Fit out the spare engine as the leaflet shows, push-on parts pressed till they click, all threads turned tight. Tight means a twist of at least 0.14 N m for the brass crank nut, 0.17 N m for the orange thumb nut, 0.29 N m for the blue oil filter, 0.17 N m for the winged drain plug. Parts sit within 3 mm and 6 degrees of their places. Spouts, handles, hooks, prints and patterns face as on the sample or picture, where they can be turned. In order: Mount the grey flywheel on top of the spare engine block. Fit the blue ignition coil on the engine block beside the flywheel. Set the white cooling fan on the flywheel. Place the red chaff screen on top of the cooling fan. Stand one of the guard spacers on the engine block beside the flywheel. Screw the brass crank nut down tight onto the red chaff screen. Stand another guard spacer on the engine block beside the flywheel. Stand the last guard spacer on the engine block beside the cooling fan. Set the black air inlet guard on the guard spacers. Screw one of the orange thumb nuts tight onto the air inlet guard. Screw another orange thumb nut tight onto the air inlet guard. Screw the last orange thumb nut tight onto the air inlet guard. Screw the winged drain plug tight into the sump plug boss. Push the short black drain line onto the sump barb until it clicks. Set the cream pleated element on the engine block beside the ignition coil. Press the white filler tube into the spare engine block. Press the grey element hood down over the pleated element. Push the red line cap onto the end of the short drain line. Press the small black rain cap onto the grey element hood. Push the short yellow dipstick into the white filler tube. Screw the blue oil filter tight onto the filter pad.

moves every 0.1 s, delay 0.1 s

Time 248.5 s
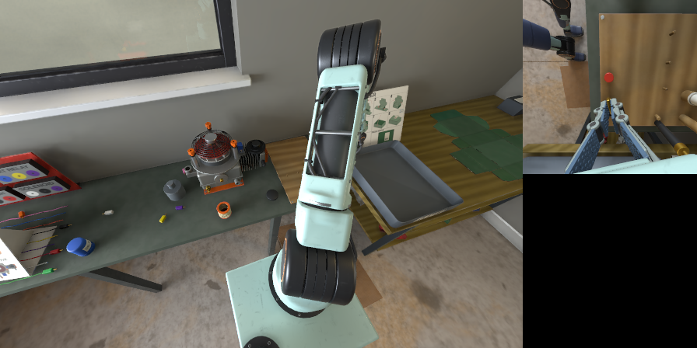C552 R574671368500600500448500585007e537530336

R495467502505498504500
R495466503510496506500
R494470504514495508500e522473465
R496477504516496508500
R498482503517496507500
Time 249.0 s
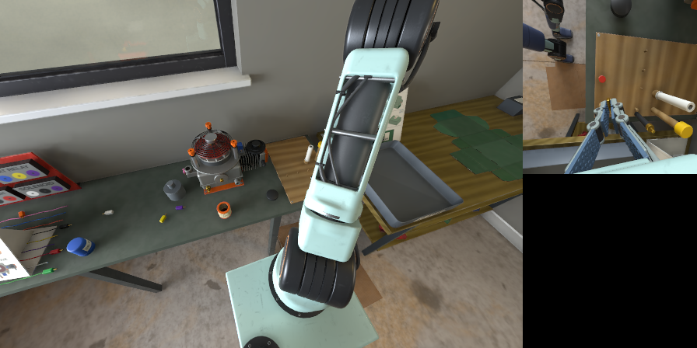C552 R572655369490598517444481580007e541517323

R500488502517496506500
R502492502517497505500
R503495502514498504500
R502497502511498503500
R500500502508498501500
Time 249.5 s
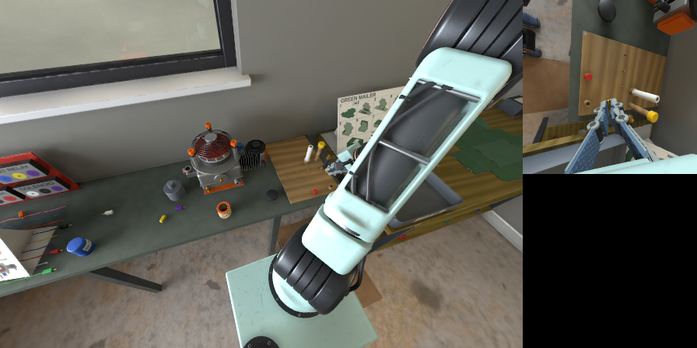C552 R572650371481588543443454568007e558512307

R501500501505499500500
hold
hold
hold
hold
B500502500
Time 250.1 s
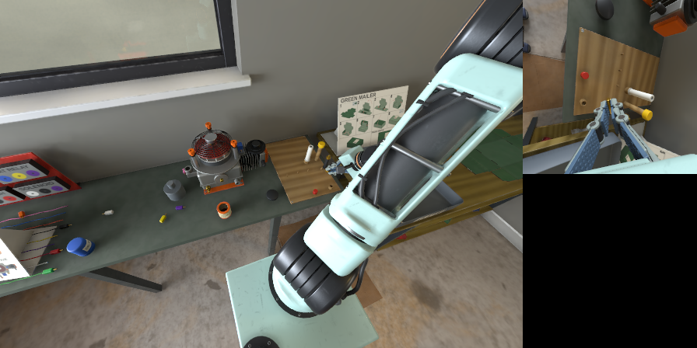C552 R572650371480585548442450564007e563513303

B500505500
B500508500
B500512500
B500515500
B501518500
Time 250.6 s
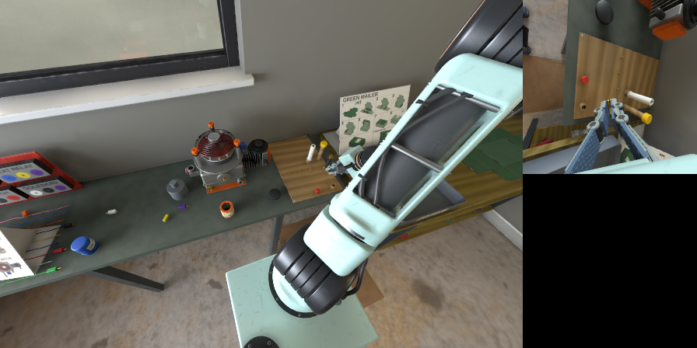C552 R572650371479585548442450564007e563513303

B501522500
B501525500
B500527500
B500528500
B501531500
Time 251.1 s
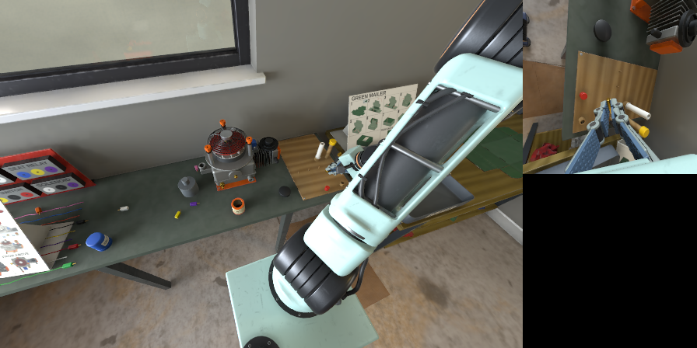C552 R572650371479585548442450564007e562513303

B501534500
B501536500
B501537500
B501537500
B500538499
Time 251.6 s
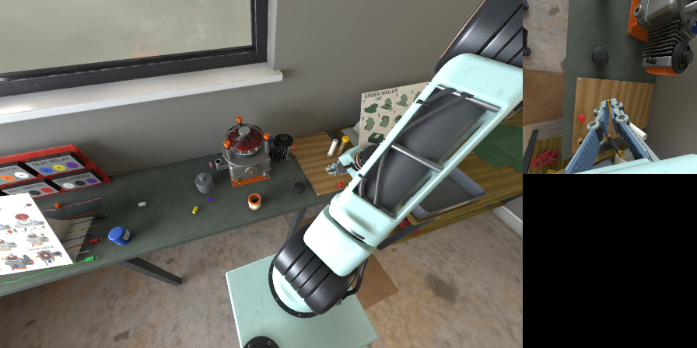C552 R572650371480585548442450564007e565513304

B500538499
B501538500
B501539500
R499500500 B501538500
B501538500
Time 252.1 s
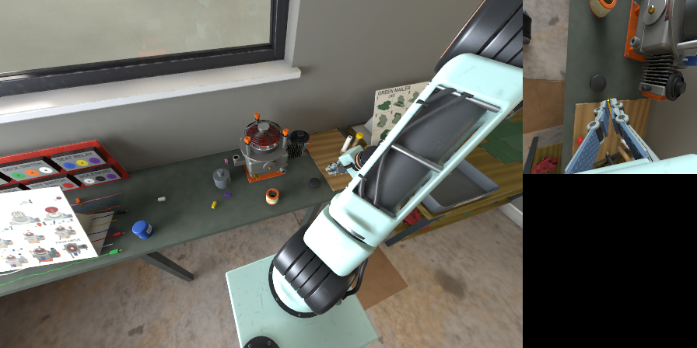C552 R572650371480585548442450564007e563513303

B501537500
B501536500
B501534500
B500532500
B500529500
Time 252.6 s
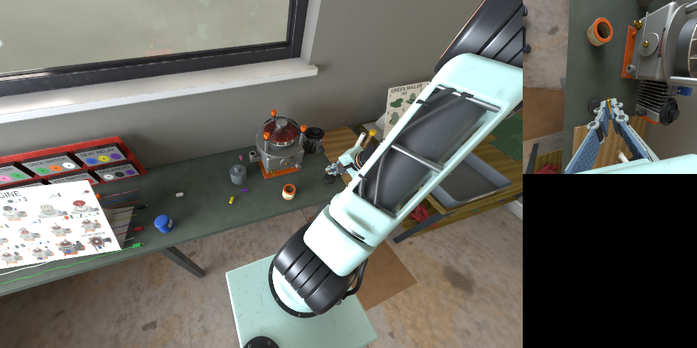C552 R572650371480585548442450564007e565513304

B501527500
B501524500
B500522500
B500519500
B500515500
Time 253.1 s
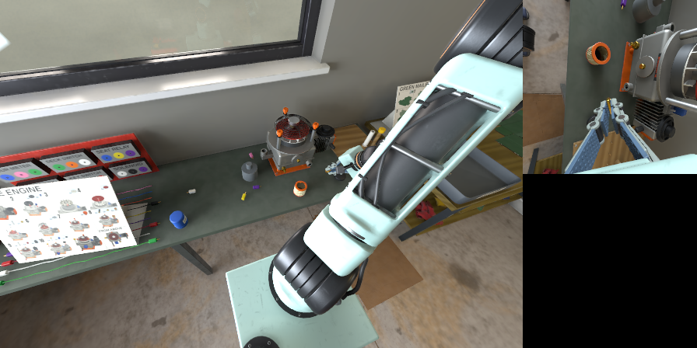C552 R572650371480585548442450564007e564513304

B501512500
B501509500
B500506500
hold
hold
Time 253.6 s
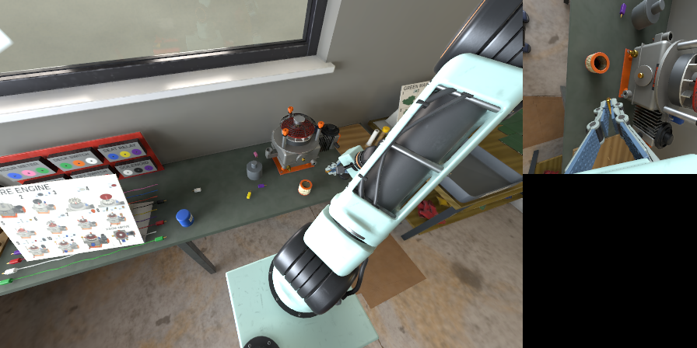C552 R572650371480585548442450564007e563513303

hold
hold
hold
R500500500502500500500
R501501501505499501500
R501502501509499502500
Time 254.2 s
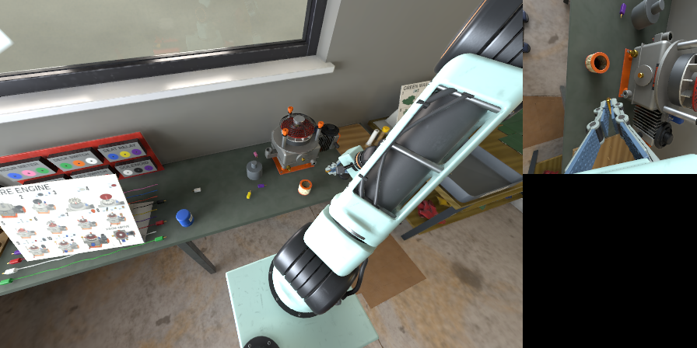C552 R572650371480585549442449564007e563513303

R501503502513499503500
R501505502516499502500
R501507503518498502500
R500509503519498502500
R500510503519499502500
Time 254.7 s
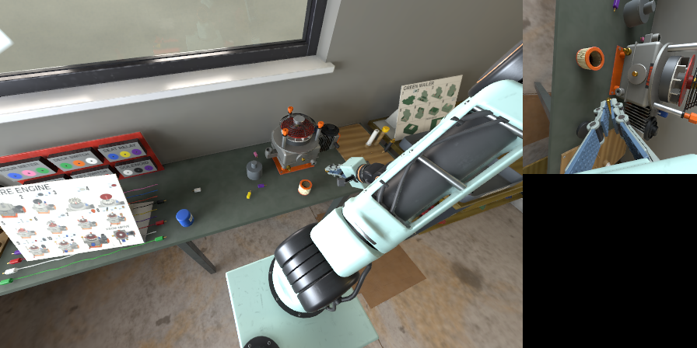C552 R573652372475569568443433548007e578521298

R500511503518500502500
R499512503518499501500
R497514503519499501500
R496514504519500502500
R495515504518500502500
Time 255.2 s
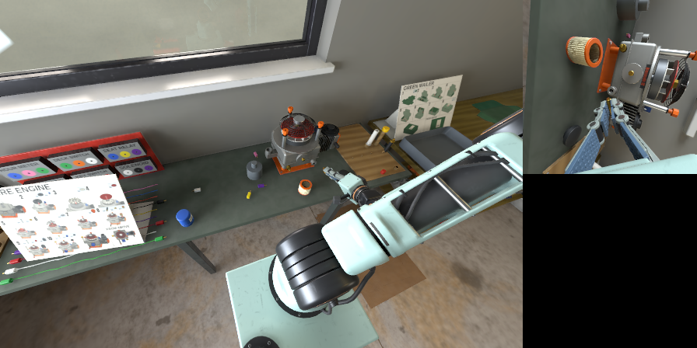C552 R572659374472537588445418517007e600550295

R495516504518499501500e523561491
R494515504518499501500e517561493
R494514504517500502500e511558495
R493512510513500501500
R493508515509500500500
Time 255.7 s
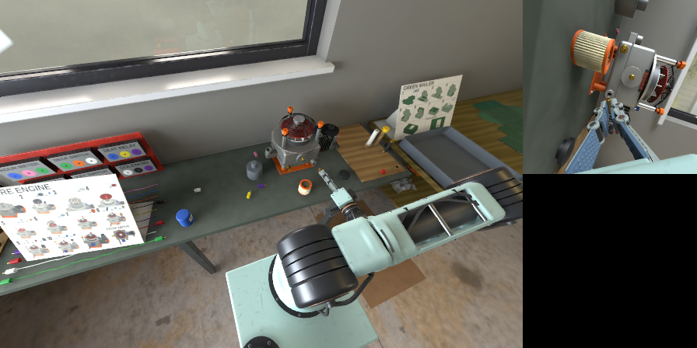C552 R570666377471508595448415491007e608577292

R493504516
R496502511
R498500505
hold
hold
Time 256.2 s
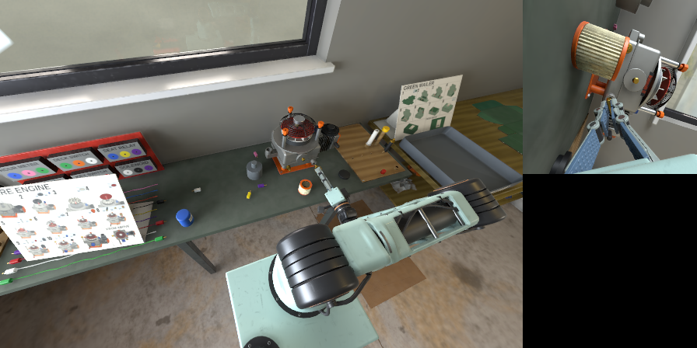C552 R567669383471500596448416484007e607585295

R500500501
R499500503500500501500
R499500504
R499500505
R498500505
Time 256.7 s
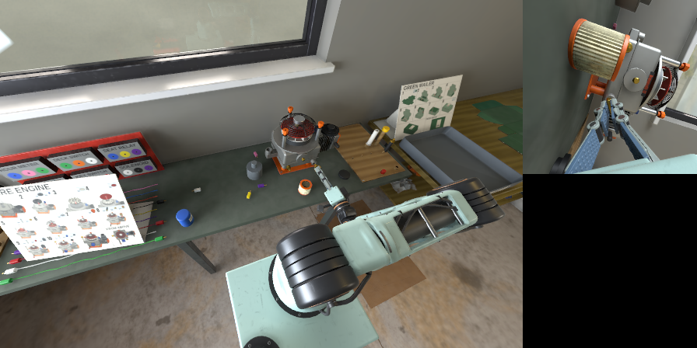C552 R567669384471500596448416484007e607586296

R498500506
R499500506
R499500505
R498500505
R498500506
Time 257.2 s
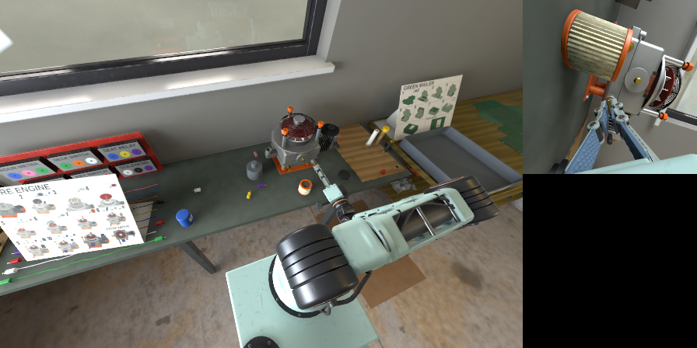C552 R566669388471500596448416484007e606586298

R500500500
hold
hold
hold
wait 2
R500500501493500522500
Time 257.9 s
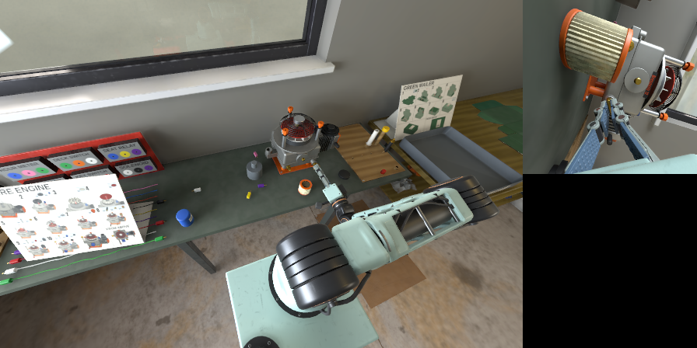C552 R566669388471500596448416484007e606586298

R500500501487500544500
R500500501485500552500
R500500501484500552500
R500500501484500552500
R500500501484501552500
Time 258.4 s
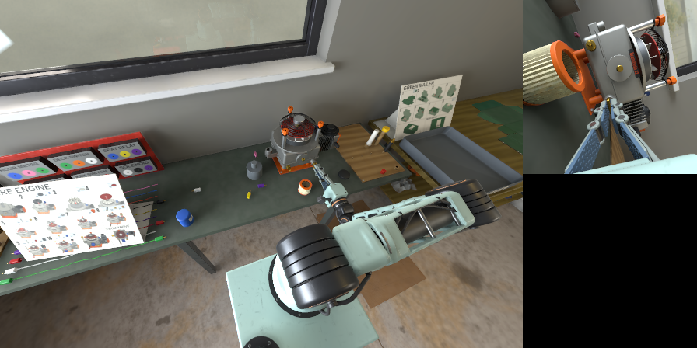C552 R566668388471500596516401505007e607587296

R500500501484501552500
R500500501485501552500
R500501501485501552500
R500501501484501552500
R500501501484501553500
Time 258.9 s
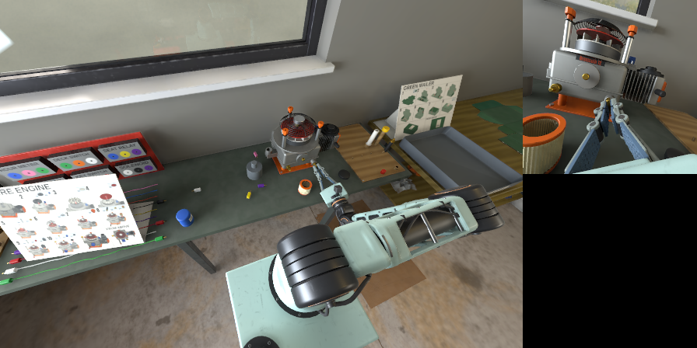C552 R566668388471500596589462526007e608588293

R500501501484501552500e502506492
R500501501484501553500
R500501501484501552500
R500501501484501552500
R500501501484501551500
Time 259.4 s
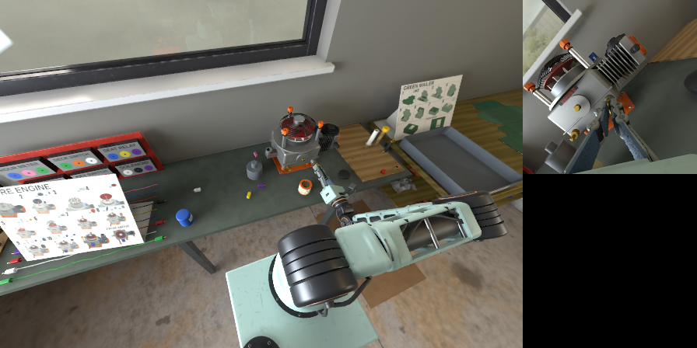C552 R566668388471500596577560523007e609589290

R500501501484501551500
R500501501484501552500
R499501501484501552500
R499501501484501553500
R499501501484501551500
